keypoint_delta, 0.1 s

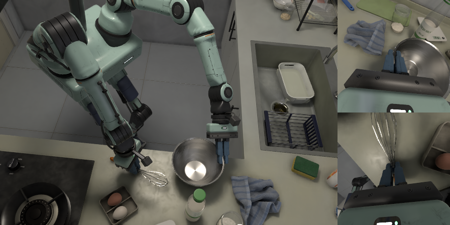R -83 964 422, 16 98 -8, -44 0 -90, 12. L 216 901 429, 5 55 -83, -99 -6 -9, 9. Camera 985, 3 82 56, 100 -4 0

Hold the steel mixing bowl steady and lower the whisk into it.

R500500500494500489504500510 L500501499510500501493498499
